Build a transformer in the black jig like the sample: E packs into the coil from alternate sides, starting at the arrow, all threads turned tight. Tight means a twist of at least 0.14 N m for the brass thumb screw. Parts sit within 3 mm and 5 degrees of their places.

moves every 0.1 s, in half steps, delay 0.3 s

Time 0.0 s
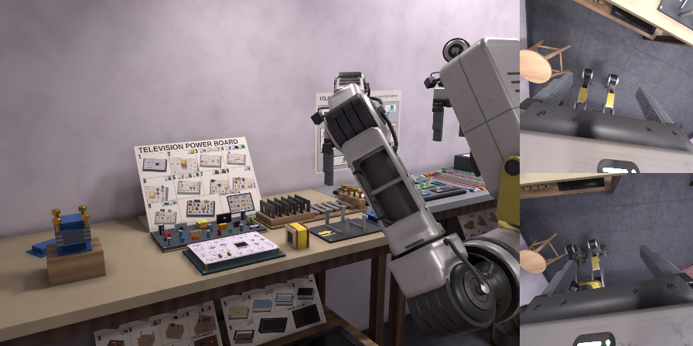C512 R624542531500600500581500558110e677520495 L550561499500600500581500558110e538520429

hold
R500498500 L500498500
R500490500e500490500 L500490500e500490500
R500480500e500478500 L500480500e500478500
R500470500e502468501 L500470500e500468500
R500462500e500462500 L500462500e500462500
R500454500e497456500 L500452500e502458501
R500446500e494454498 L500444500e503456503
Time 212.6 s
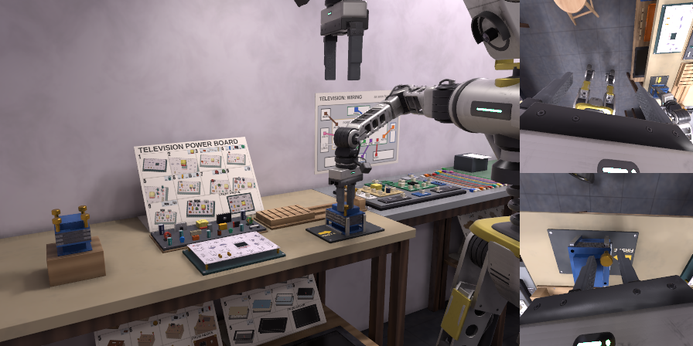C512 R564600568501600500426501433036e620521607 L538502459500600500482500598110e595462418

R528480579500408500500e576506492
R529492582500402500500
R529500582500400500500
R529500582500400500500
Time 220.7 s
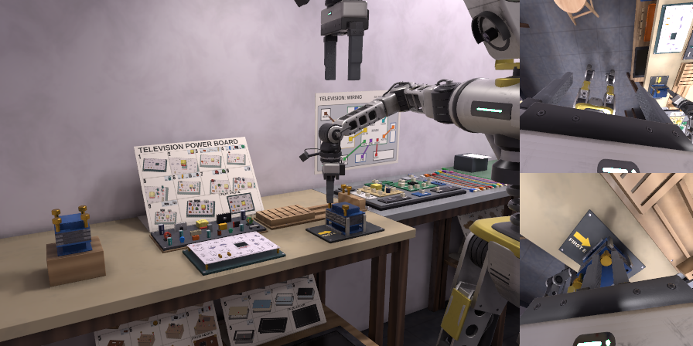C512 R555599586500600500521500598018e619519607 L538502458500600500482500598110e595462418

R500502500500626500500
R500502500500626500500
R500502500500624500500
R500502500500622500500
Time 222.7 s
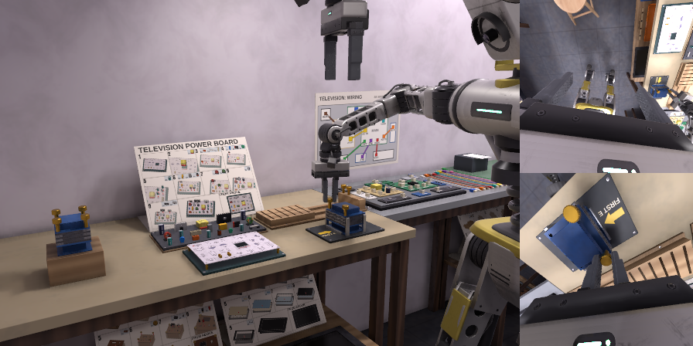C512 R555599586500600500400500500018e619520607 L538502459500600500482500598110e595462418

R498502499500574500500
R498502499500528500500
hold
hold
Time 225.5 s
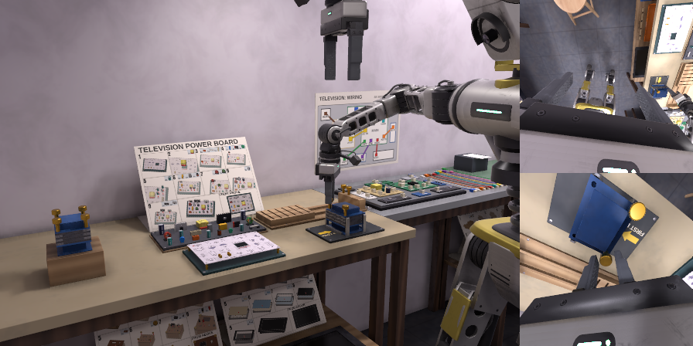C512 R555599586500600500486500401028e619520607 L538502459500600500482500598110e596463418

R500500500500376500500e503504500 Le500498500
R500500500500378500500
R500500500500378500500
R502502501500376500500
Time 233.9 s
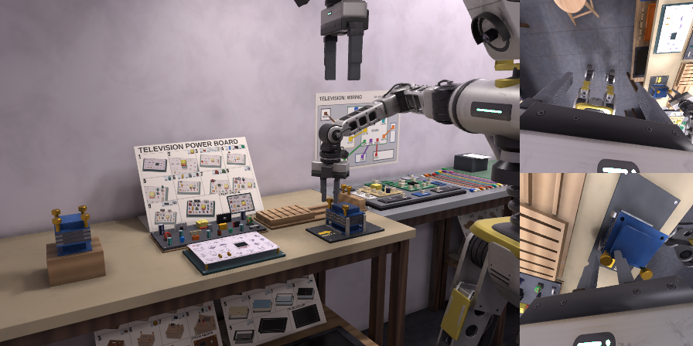C512 R555600586500600500594500465028e619519607 L538502459500600500482500598110e596462419

R500500500500376500500
R500500500500376500500
R500500500500376500500
R500500500500376500500e502504501 Le500498500
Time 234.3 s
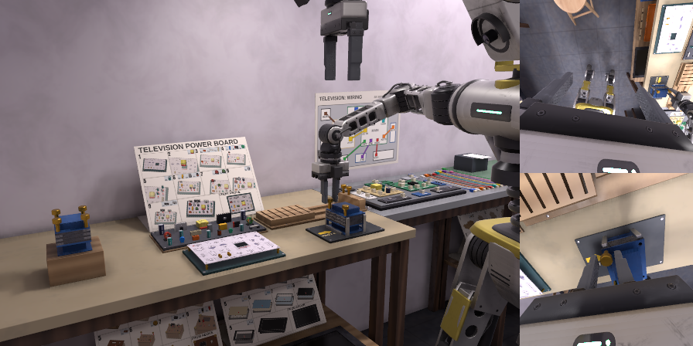C512 R555600586500600500586500552028e619519607 L538502458500600500482500598110e596463419

R500500500500396500500
R500500500500442500500
hold
R500500500500498500500
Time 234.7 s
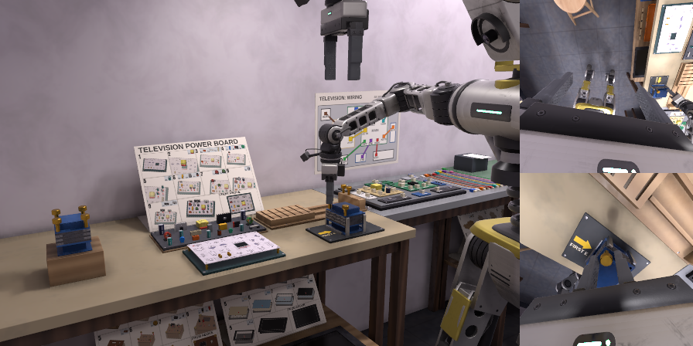C512 R555600586500600500512500599028e619519607 L538502459500600500482500598110e596462419

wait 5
R500502500
hold
hold
hold
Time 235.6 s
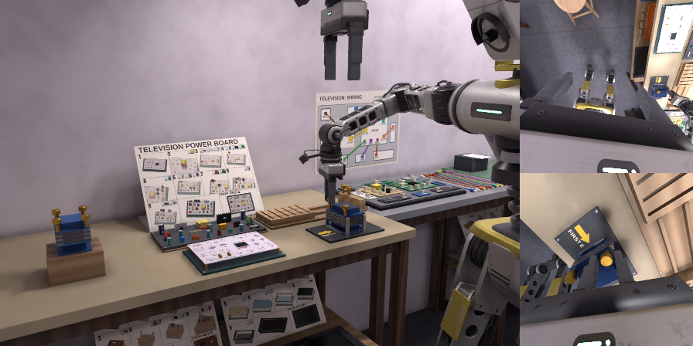C512 R555600586500600500487500599028e619519607 L538502459500600500482500598110e596462419

R500500500500500500482
hold
hold
hold
R500500500500518500500
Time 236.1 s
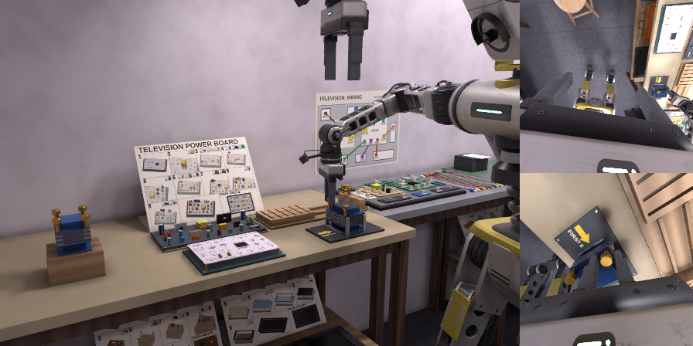C512 R555600586500600500487500599019e619519607 L538502459500600500482500598110e596462419

R500500500500564500500
R500500500500604500500
R500500500500620500500
R500500500500624500500
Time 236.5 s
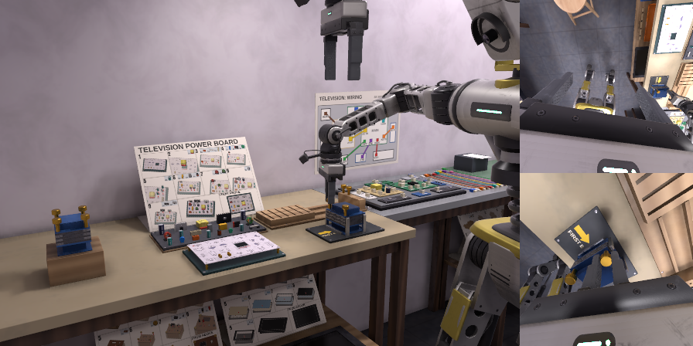C512 R555600586500600500491500600018e619519607 L538502459500600500482500598110e596462419

R500500500500624500500e503506500 Le500498500
R500500500500624500500
R500500500500624500500
R500500500500624500500
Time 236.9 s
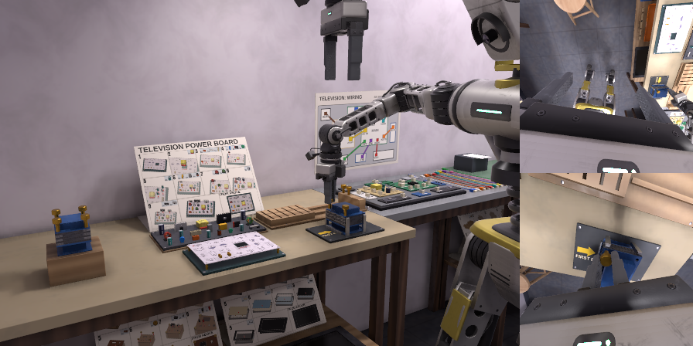C512 R555600586500600500575500567018e619519607 L538502459500600500482500598110e596462419

R502500501500624500500
R502500501500624500500
R502500501500624500500e503504503
R502500501500624500500
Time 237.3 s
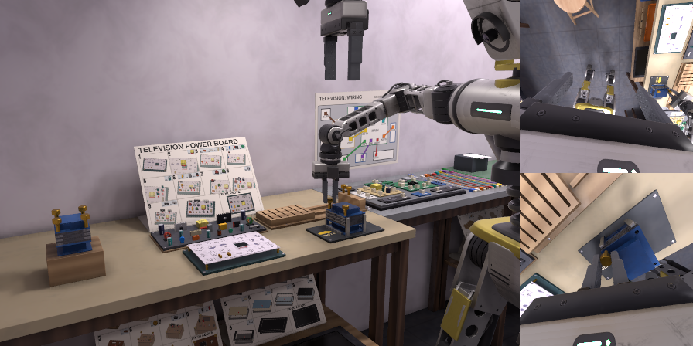C512 R555600586500600500600500494018e619519607 L538502459500600500482500598110e596462419

R502500501500624500500
R502500501500624500500
R503500500500624500500e503504500 Le500498500
R503498500500624500500
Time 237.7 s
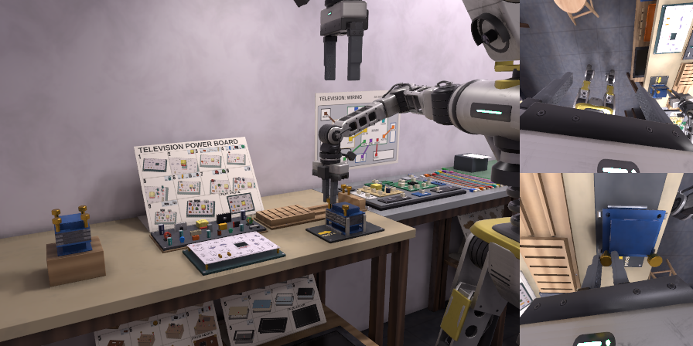C512 R555600586500600500557500418018e619519607 L538502458500600500482500598110e596462419

R503498500500622500500
R501498498498622499500
R501498498498624499500
R501498498500624500500e503504500 Le500498500
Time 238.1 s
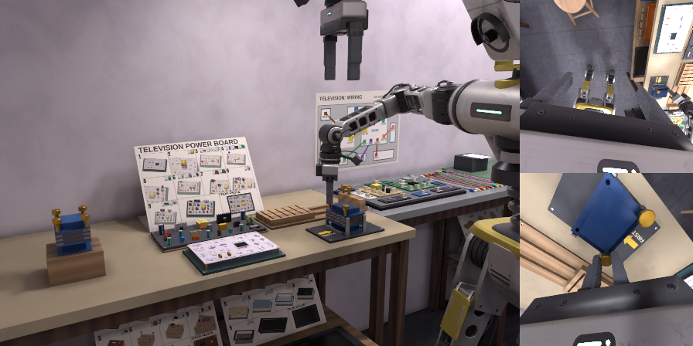C512 R555600586500600500471500404018e619520607 L538502459500600500482500598110e596462419

R501498498500624500500 Le495500493
R501498498500624500500
R501498498500624500500
R501498498500624500500e501504498
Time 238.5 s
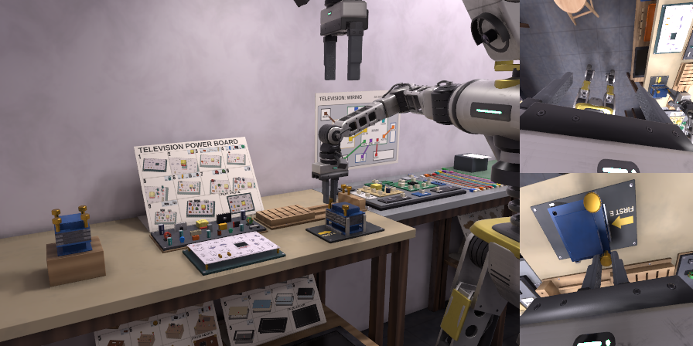C512 R555600586500600500404500473018e619520607 L538502459500600500482500598110e596462419

R501498498500624500500
R501498498499604502500
R500498500499558502500
hold
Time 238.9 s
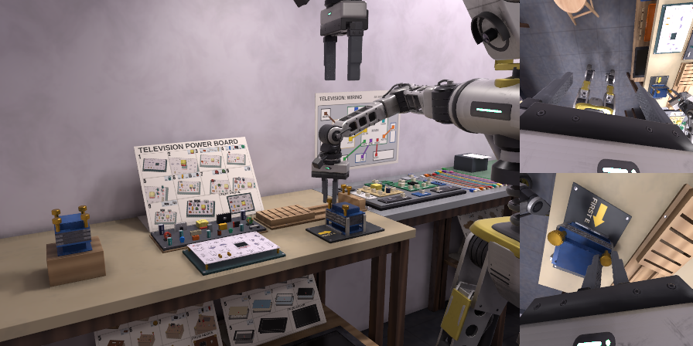C512 R555600586500600500413500550018e619520607 L538503459500600500482500598110e595463418

R500498500500502500500
hold
hold
hold
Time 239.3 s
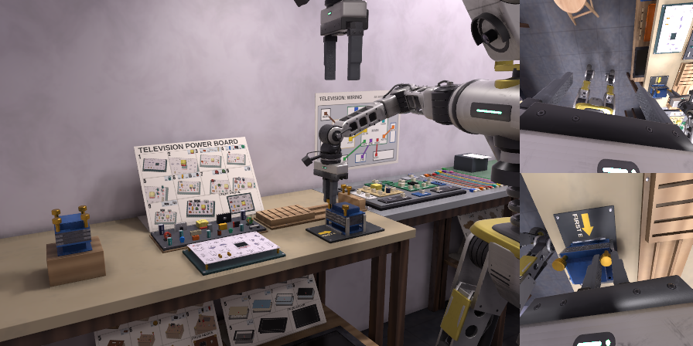C512 R555600586500600500446500584018e619520607 L538502459500600500482500598110e596463418

hold
hold
R500496500
hold
hold
R500496500500500500510
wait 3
R500502500500482500500
R500500500500436500500
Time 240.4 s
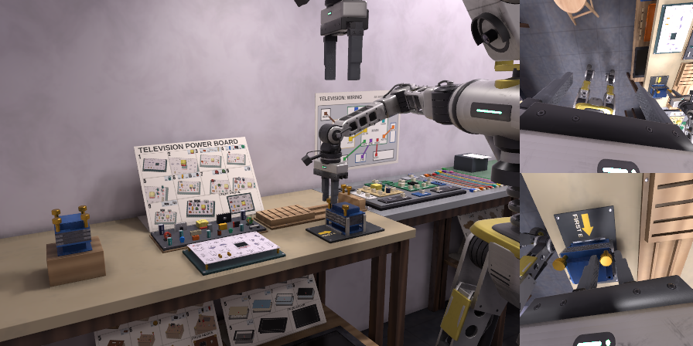C512 R555599586500600500446500584028e619520607 L538502459500600500482500598110e595463418

R500500500500396500500
R500500500500380500500e500504500 Le500498500
R500500500500376500500
R500500500500376500500
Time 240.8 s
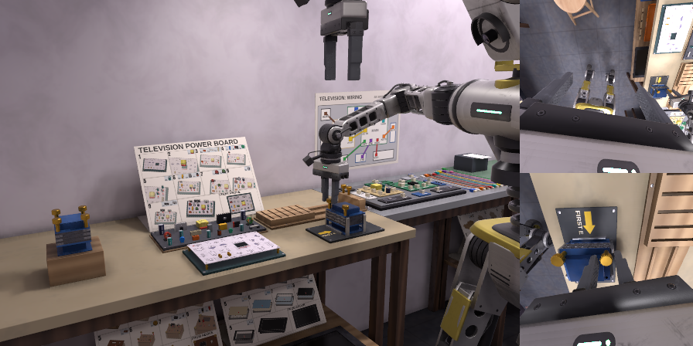C512 R555600586500600500430500572028e619520607 L538502459500600500482500598110e596463418

R501502498501376498500
R500500500502376501500
R500500500500376500500e503504500 Le500498500
R500500500500376500500
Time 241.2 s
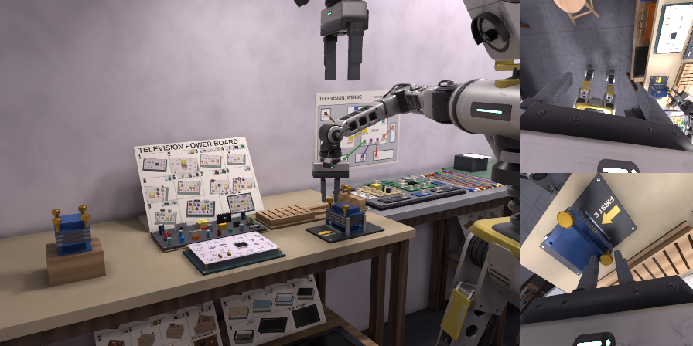C512 R555600586500600500400500492028e619520607 L538502459500600500482500598110e596463418

R498500499500376500500
R500500500500378500500
R500500500500378500500
R500500500500376500500
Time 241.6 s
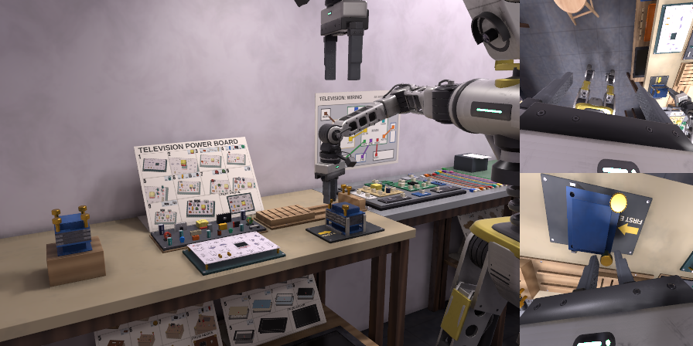C512 R555600586500600500445500417028e619520607 L538502459500600500482500598110e596462418

R500500500500376500500e502502501
R500500500500376500500
R502500501500376500500
R500500500500376500500
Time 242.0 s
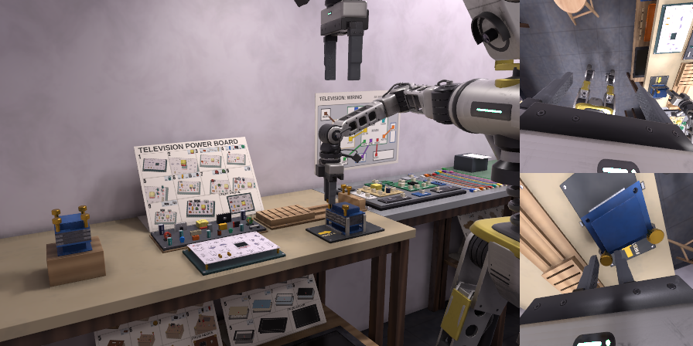C512 R555600586500600500531500405028e619519607 L538502459500600500482500598110e596462418

R500500500500378500500e500504500 Le500498500
R500500500500378500500
R500500500500376500500
R500502500500376500500
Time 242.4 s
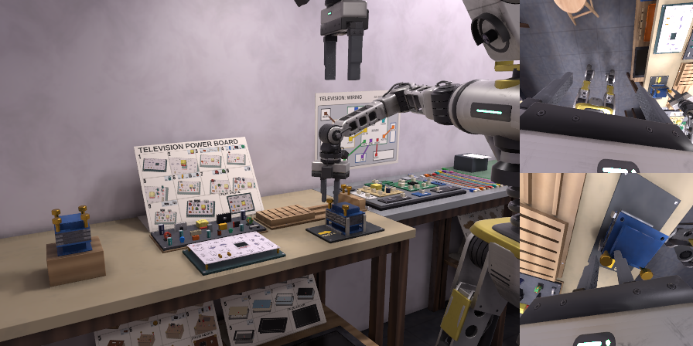C512 R555600586500600500594500465028e619519607 L538502459500600500482500598110e596463418

R498500499500376500500
R500500500500376500500
R500500500500376500500e500504500 Le500498500
R500500500500376500500
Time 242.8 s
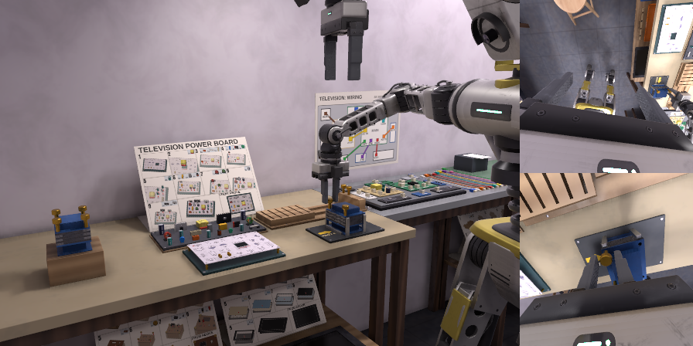C512 R555600586500600500586500552028e619519607 L538502459500600500482500598110e596462418

R499500502500396500500
R500500500500442500500
hold
R500500500500498500500
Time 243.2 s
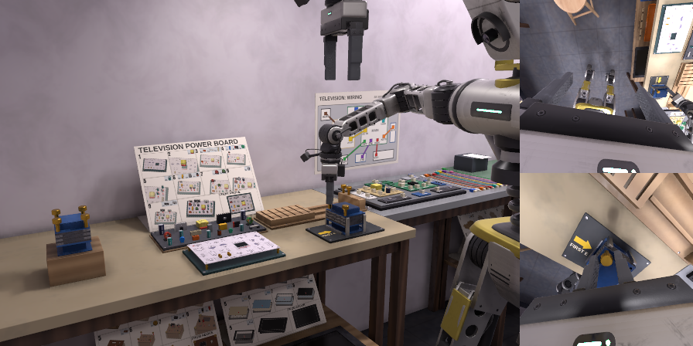C512 R555600586500600500512500599028e619519607 L538502459500600500482500598110e596462418

hold
hold
hold
hold
R501502498
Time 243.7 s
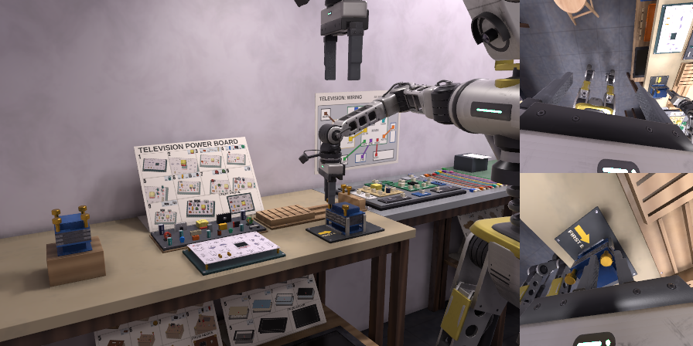C512 R555600586500600500487500599028e619519607 L538502459500600500482500598110e596462418

hold
hold
hold
R500500500500500500482
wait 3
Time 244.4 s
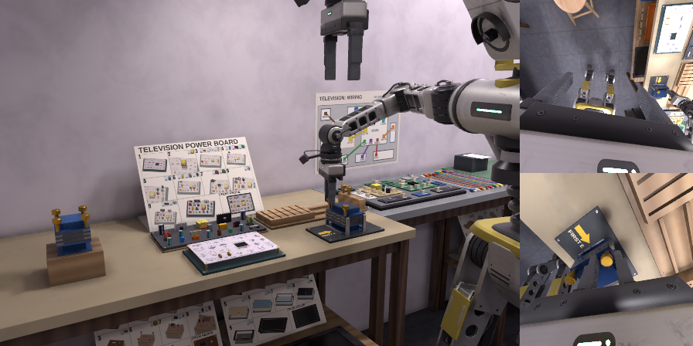C512 R555600585500600500487500599028e619519607 L538502459500600500482500598110e596462418

R500500500500518500500
R500500500500564500500
R500500500500604500500
R500500500500620500500e502504501
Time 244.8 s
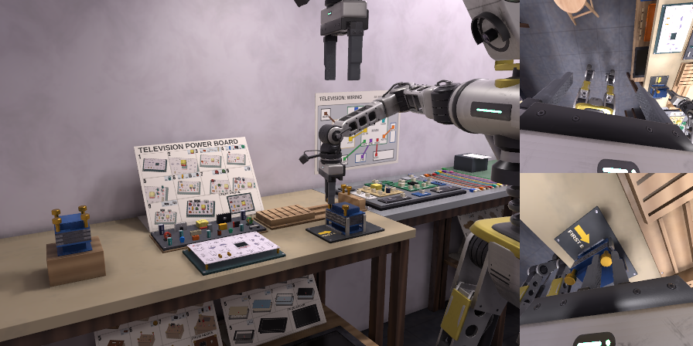C512 R555600586500600500488500599018e619519607 L538502459500600500482500598110e596462418

R500500500500624500500
R500500500500624500500
R500500500500624500500
R500500500500624500500
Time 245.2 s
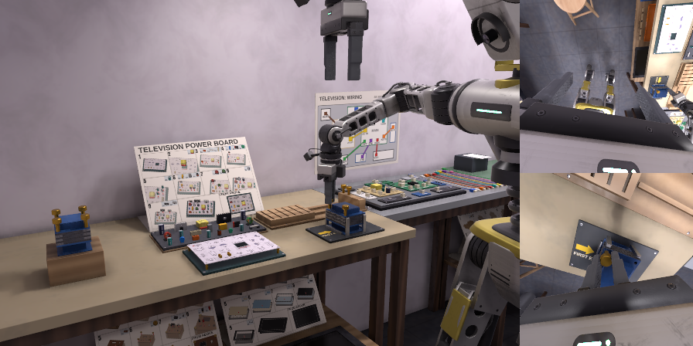C512 R555600586500600500558500582018e619519607 L538502458500600500482500598110e596462418

R500500500500624500500e503506500 Le500498500
R500500500500624500500
R500500500500624500500
R500500500500624500500
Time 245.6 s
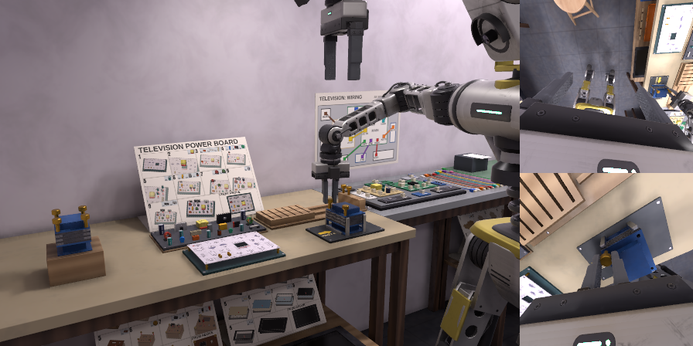C512 R555600586500600500600500494018e619519607 L538502459500600500482500598110e596463419

R500500500500624500500
R500500500500622500500
R500500500500622500500e504506501 Le500498500
R500498500500624500500
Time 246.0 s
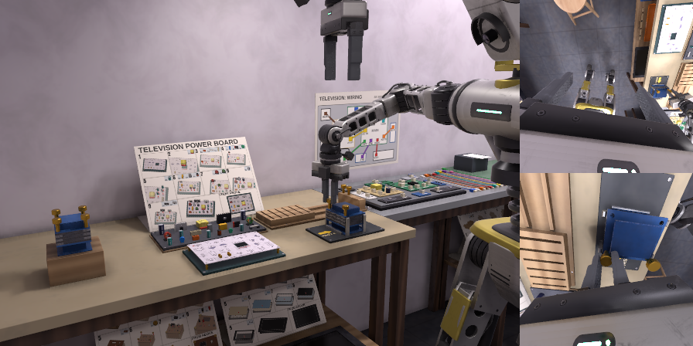C512 R555600586500600500566500425018e619519607 L538502459500600500482500598110e596462419

R500498500500624500500
R500498500500624500500
R500498500500624500500
R500498500500624500500
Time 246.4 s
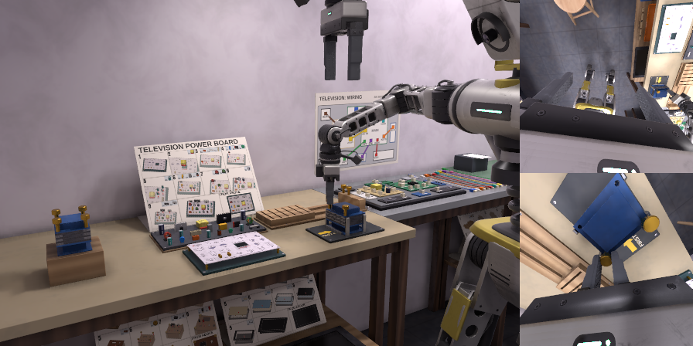C512 R555600586500600500483500402018e619520607 L538502459500600500482500598110e596462419

R501498498500624500500e504504501
R501498498500624500500 Le498500496
R500498500500624500500e503504500
R500498500500622500500 Le500496497
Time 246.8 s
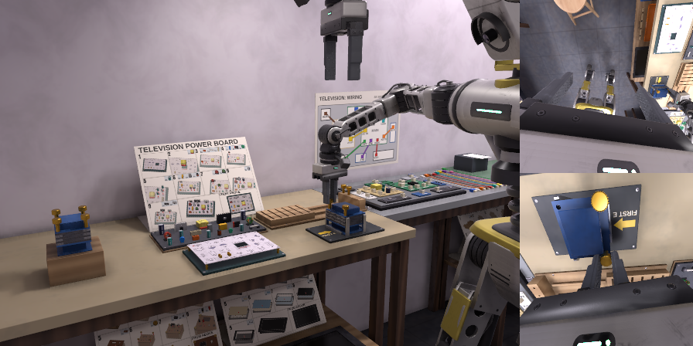C512 R555600586500600500412500452018e619519607 L538502459500600500482500598110e596462419

R500498500500624500500e503506500 Le500496500
R500498500500624500500
R500498500500606500500
R500498500500558500500
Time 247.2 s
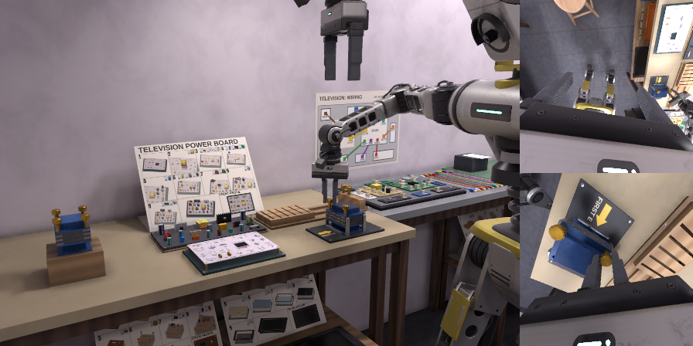C512 R555600586500600500408500539018e619520607 L538502459500600500482500598110e595463418

R500498500500518500500
hold
hold
hold
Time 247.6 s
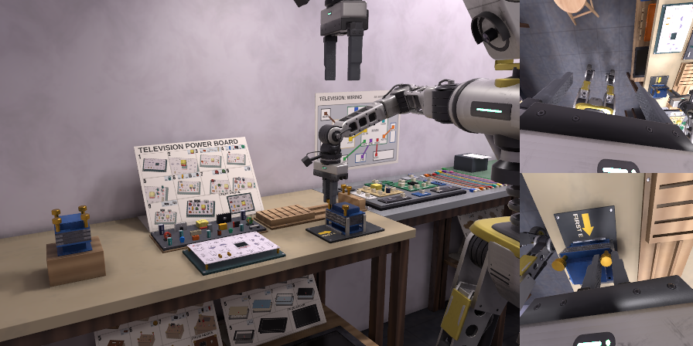C512 R555600586500600500446500584018e619520607 L538502459500600500482500598110e596462418

hold
R500496500
hold
hold
R500496500500500500510
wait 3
R500502500500482500500
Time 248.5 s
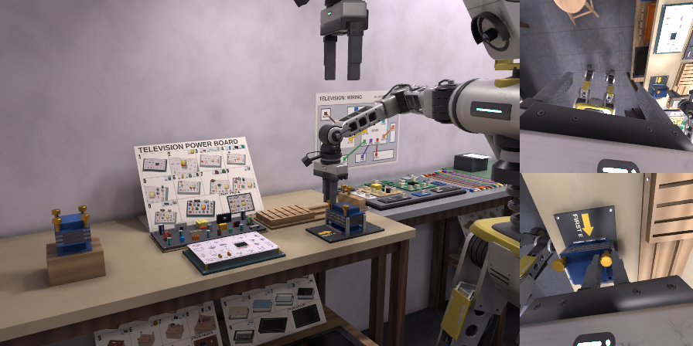C512 R555600586500600500446500584027e619520607 L538502459500600500482500598110e596462418

R500500500500436500500
R500500500500396500500
R501500498500380500500e498502499
R500500500500376500500
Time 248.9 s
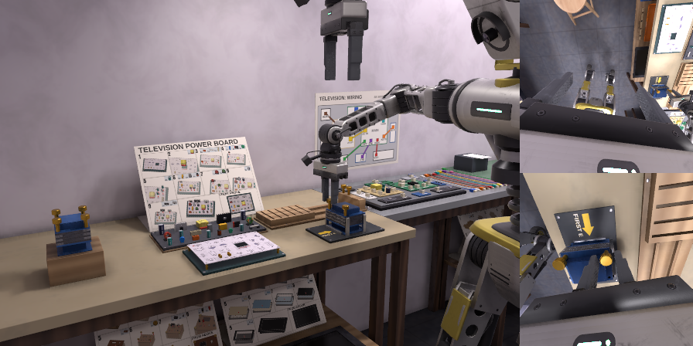C512 R555600586500600500442500582028e619520607 L538502459500600500482500598110e596462418

R500500500500376500500
R500500500502376501500
R500500500502376501500e503504500 Le500498500
R502500501500376500500
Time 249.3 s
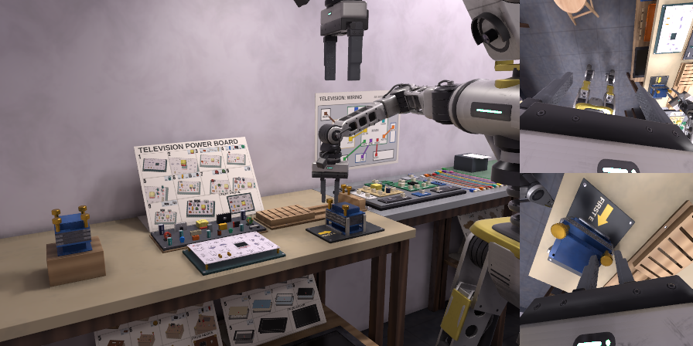C512 R555600585500600500401500514028e619520607 L538502458500600500482500598110e596463418

R500500500500378500500
R500502500500378500500
R498500499500376500500
R500500500500376500500
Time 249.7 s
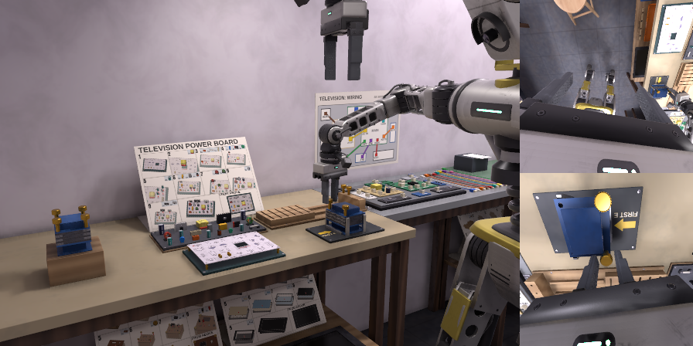C512 R555600586500600500436500423028e619520607 L538502459500600500482500598110e596462418

R500500500500376500500e502502501
R500500500500376500500
R500500500500376500500
R500500500500376500500
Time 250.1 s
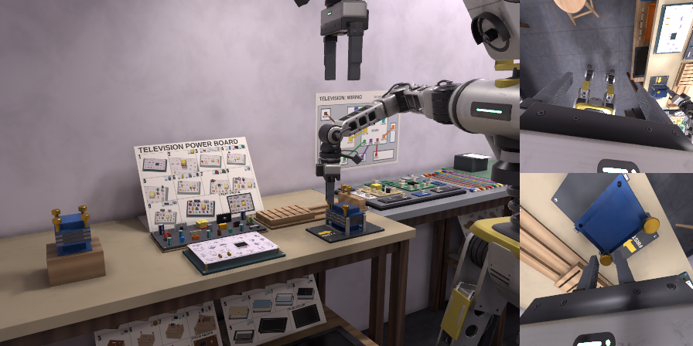C512 R555600586500600500509500400028e619519607 L538502459500600500482500598110e596462418

R500500500500376500500
R500500500500378500500e503504500 Le500498500
R500500500500378500500
R499500502500376500500
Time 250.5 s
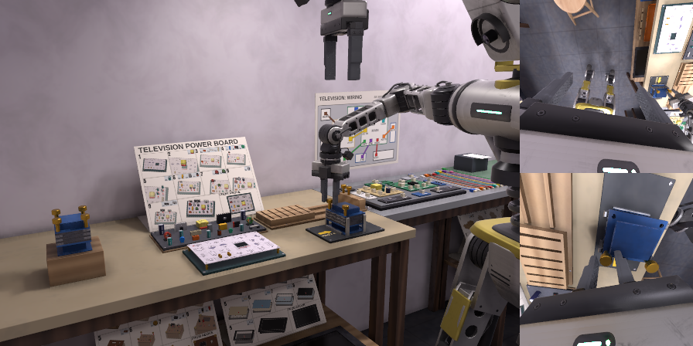C512 R555600586500600500584500445028e619519607 L538502459500600500482500598110e596463418

R502500501500376500500
R500500500500376500500
R500500500500376500500
R500500500500376500500e500504500 Le500498500
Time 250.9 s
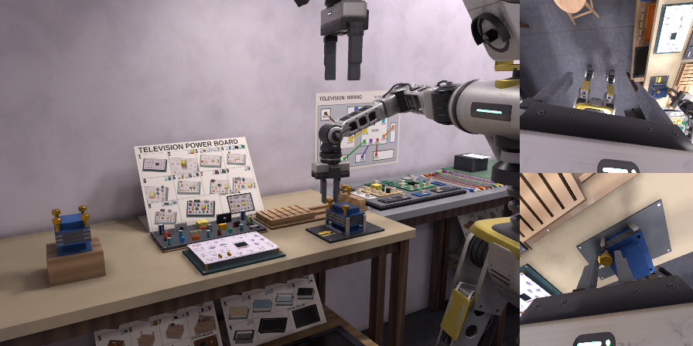C512 R555600586500600500591500542028e619519607 L538502459500600500482500598110e596463419

R500500500500376500500
R500500500500396500500
R500502500500442500500
hold
